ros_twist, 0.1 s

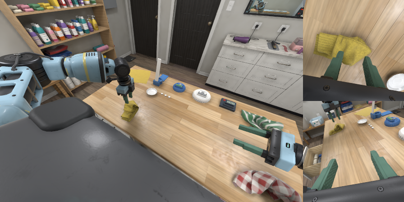R 464 -143 1017, 17 92 -34, 98 -18 -2, 68. L 444 398 931, 1 0 -100, 97 24 1, 41. Base. Head 32 47. Camera 136 42 1392, 58 36 -73, 53 -85 0

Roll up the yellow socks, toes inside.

right_twist: {linear: {x: 0.000, y: 0.000, z: 0.000}, angular: {x: 0.00, y: 0.00, z: 0.00}}
right_gripper: {position: 0.068}
left_twist: {linear: {x: 0.014, y: -0.003, z: -0.010}, angular: {x: 0.00, y: -0.01, z: -0.35}}
left_gripper: {position: 0.041}
cmd_vel: {linear: {x: 0.000, y: 0.000}, angular: {z: 0.00}}
head: {pan: 0.00, tilt: 0.00}
